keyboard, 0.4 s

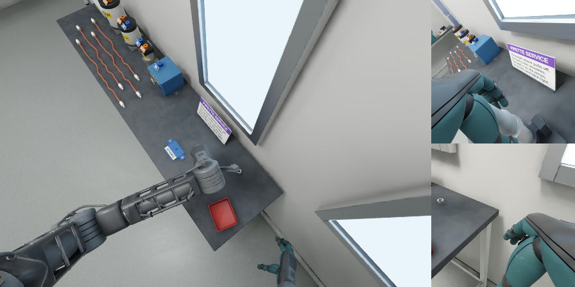R 198 866 -94, -32 91 27, 65 0 76, 96, tips 15 -12 123, 21 106 124, 4 106 125, -13 107 122. L -37 774 230, 2 100 0, 37 0 -93, 49, tips 15 -15 125, 24 -79 125, 6 -79 125, -10 -40 66. Base. Camera 934, 0 93 36, 100 0 0

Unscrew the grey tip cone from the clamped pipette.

L> d3 r1 s1 i1 e51 j1
